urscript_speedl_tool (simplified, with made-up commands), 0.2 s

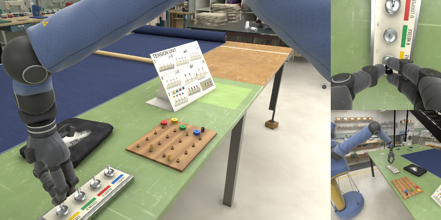R -273 479 522, 0 100 0, 86 0 -52, 1, tips 0 -12 177, 15 10 178, -15 13 179. Base. Camera 1422, 0 43 90, 100 0 0

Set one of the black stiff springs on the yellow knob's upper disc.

speedl(in_tool([0.002, 0.000, 0.019, 0.00, 0.00, 0.00]), a=5)
rq_move(255)
set_thumb([0.000, 0.000, 0.000])
set_index([0.000, 0.000, 0.000])
set_middle([0.000, 0.000, 0.000])
set_base([0.000, 0.000, 0.00])
